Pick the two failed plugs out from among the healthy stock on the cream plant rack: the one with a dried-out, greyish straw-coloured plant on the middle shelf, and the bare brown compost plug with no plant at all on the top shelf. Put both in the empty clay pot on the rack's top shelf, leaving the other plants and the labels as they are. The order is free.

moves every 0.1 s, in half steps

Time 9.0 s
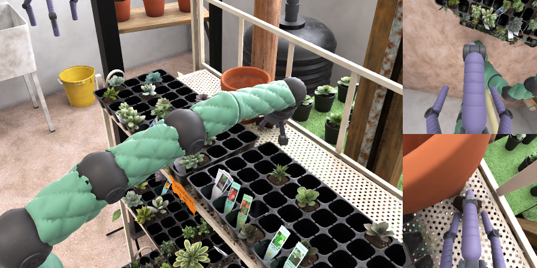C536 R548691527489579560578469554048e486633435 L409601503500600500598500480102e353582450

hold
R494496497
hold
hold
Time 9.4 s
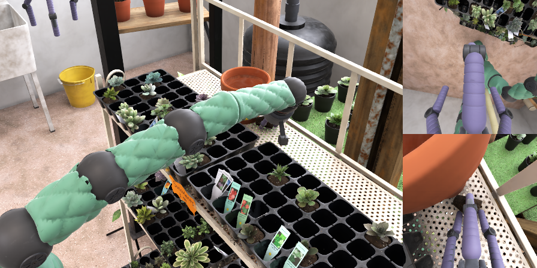C536 R548691526489579561578469554039e486632435 L409601503500600500598500480102e353582450

hold
R497490495
R501484490
R506472483
R510460476
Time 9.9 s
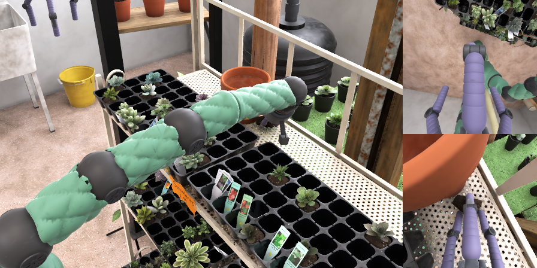C536 R549689526489579560578469554039e487632434 L409601503500600500598500480102e353582450

R511444471499500498500
R510430469498502497500
R506416469496504493500
R500406472493506492500
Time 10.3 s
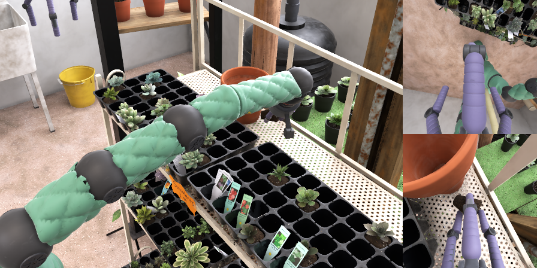C536 R551680522491580560578468554039e486627432 L409601503500600500598500480102e353582450

R493392476491508489500
R489384481489510485500
R484380484488512484500
R481384490487512482500
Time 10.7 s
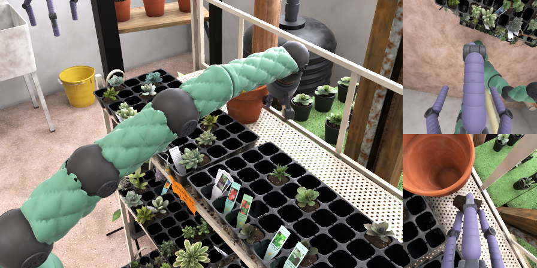C536 R551663519499583556578466552039e482615429 L409601503500600500598500480102e353582450

R473396501487512482500
R464416518487512482500
R453442538487514482500
R442462556487514482500
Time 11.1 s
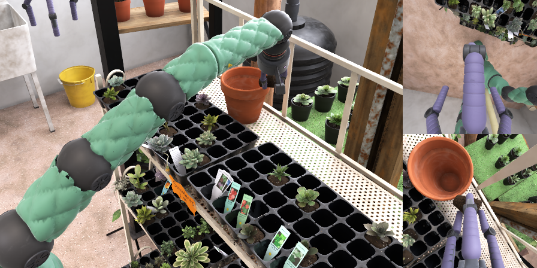C536 R546649521511586550578462549039e476607430 L409601503500600500598500480102e353582450

R434478570489512481500
R429486574490512483500
R431492573490512483500
R438494565492510486500
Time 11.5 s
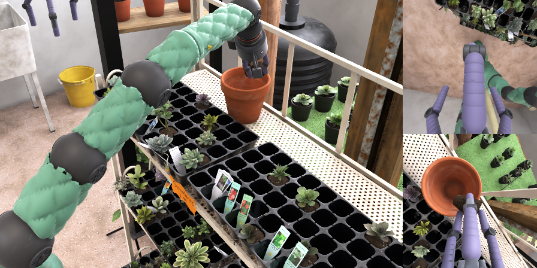C536 R536647532523587543578457546039e468605437 L409601503500600500598500480102e353582450

R452494550493508488500
R464496534495506491500
R478496517
R488496507
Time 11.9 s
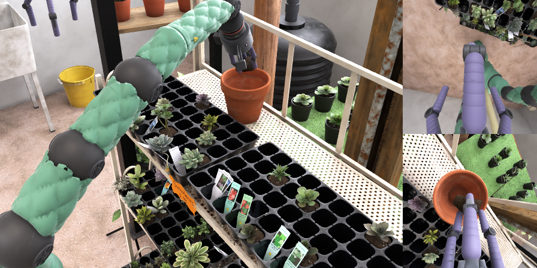C536 R530647540529587539577454545039e464606443 L409601503500600500598500480102e353582450

hold
hold
hold
R497506499
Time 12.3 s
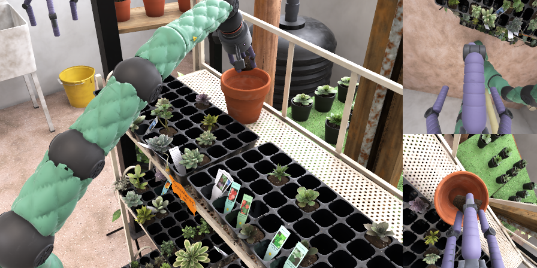C536 R530647540530587539577454544039e464606443 L409601503500600500598500480102e353582450

R498516501
R500538504
R505556509
R508574514
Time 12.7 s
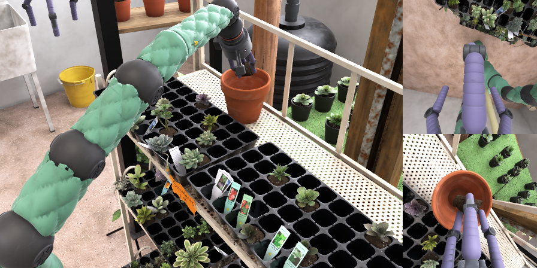C536 R531653541529587538577454545039e465608444 L409601503500600500598500480102e353582450

R510584517
R509588516
R508582514500500500500
R508568509
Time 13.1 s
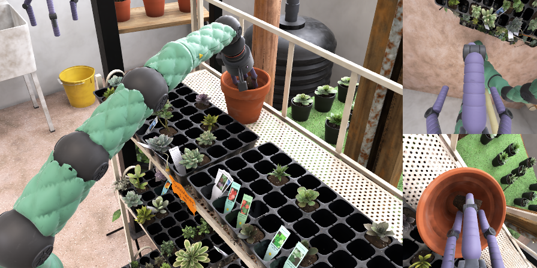C536 R533668544529588538577455545039e467614446 L409601503500600500598500480102e353582450

R504552507
R502534503
R499522503
hold
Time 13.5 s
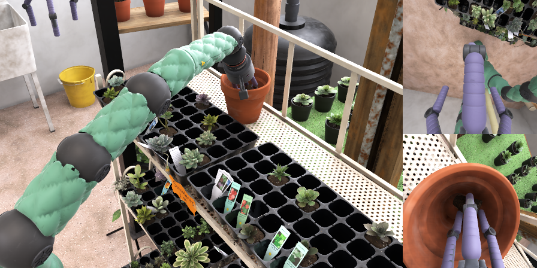C536 R534674546529588538577455545039e468618448 L409601503500600500598500480102e353582450

R497502499
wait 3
R495496496500500500512
hold
hold
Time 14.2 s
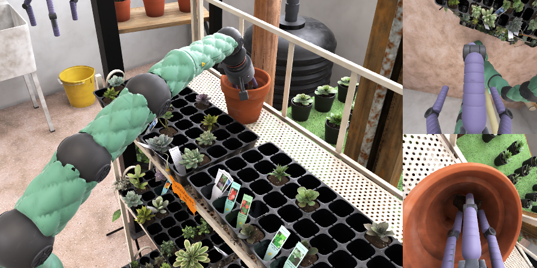C536 R534675546529588538577455545041e468618448 L409601503500600500598500480102e353582450

hold
hold
hold
hold
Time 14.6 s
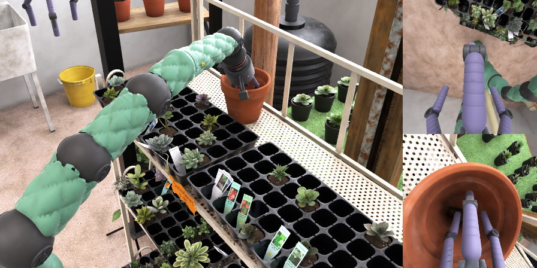C536 R534674546529588538577455545052e468618448 L409601503500600500598500480102e353582450

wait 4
R495486496
R493474492
R491452489
R487432485
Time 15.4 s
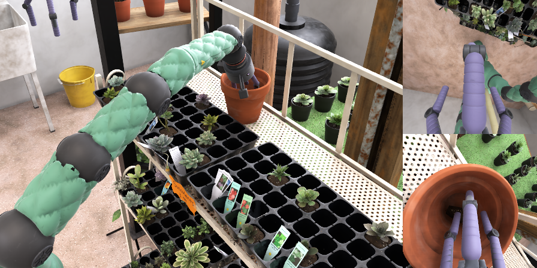C536 R533672545529588538577455545052e467617448 L409601503500600500598500480102e353582450

R485408481
R480394477
R473388472
R461396464500502500500
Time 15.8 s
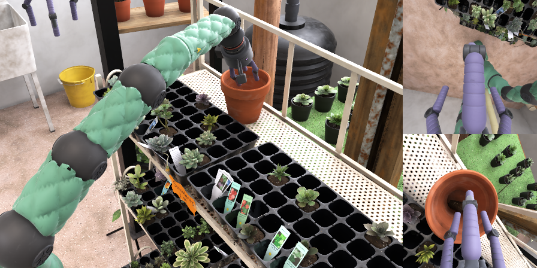C536 R531657542529587539577454544052e465610445 L409601503500600500598500480102e353582450

R442418450501504502500
R423438438504508502500
R404460423505510504500
R391476412505512504500
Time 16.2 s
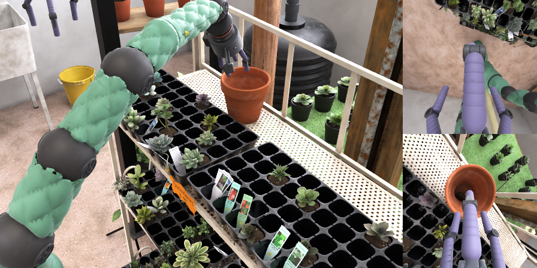C536 R521646534530587539579454541052e460595433 L409601503500600500598500480102e353582450

R382486408505514504500
R378492406505514504500
R376494407506514506500
R375494405506514506500
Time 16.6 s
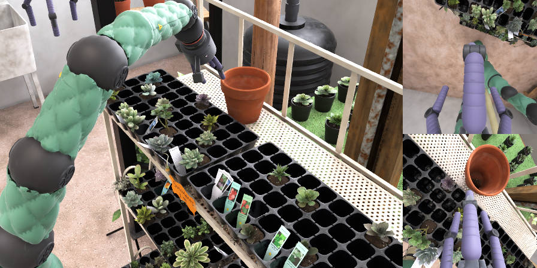C536 R503645520531586540583455533052e452582414 L409601503500600500598500480102e353582450

R375494405506514506500
R377494404505514504500
R378494406503514505500
R379494408503514505500
